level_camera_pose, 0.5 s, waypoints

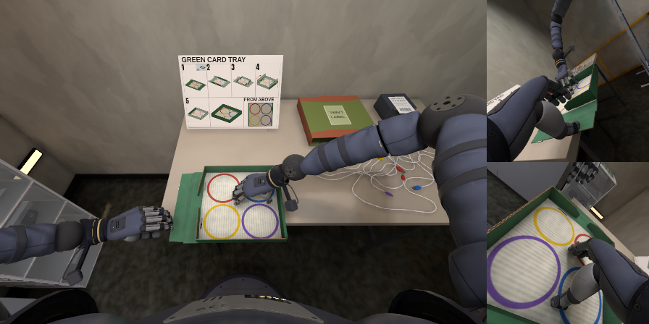R 33 648 298, -2 100 2, -100 -2 -1, 96, tips 15 -7 123, 21 106 124, 4 106 125, -12 107 121, -28 104 103. L -239 599 182, 59 79 17, -76 61 -21, 46, tips 15 -16 124, 21 -77 125, 4 -77 125, -12 -78 122, -27 -80 109. Base. Head 0 54. Camera 1463, 0 81 58, 100 0 0
R508662324498600502400498499096t500500500i500500500m500500500r500500500l500500500 L440650295559579517424561479046t500500500i500500500m500500500r500500500l500500500 B500500500 E500500

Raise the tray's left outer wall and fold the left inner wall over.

R509665324501600500400501499096t503500501m500506500l500501499 L444663296568571519431570481046l500499500
